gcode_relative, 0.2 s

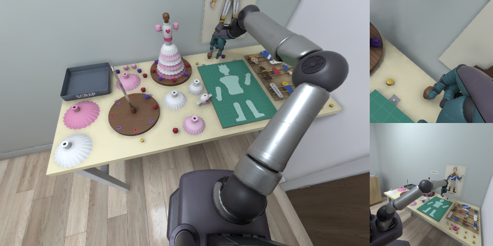R 723 25 64, -5 11 -99, 90 44 0, 22, tips 15 21 124, 16 72 126, 6 43 74, -10 41 66, -21 39 60. Base. Camera 10 155 547, 52 2 -86, 3 -100 0

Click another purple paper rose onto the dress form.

G91 G1 X29.2 Y-31.9 Z-5.0 A-0.5 B-0.4 C-1.6 S21.5
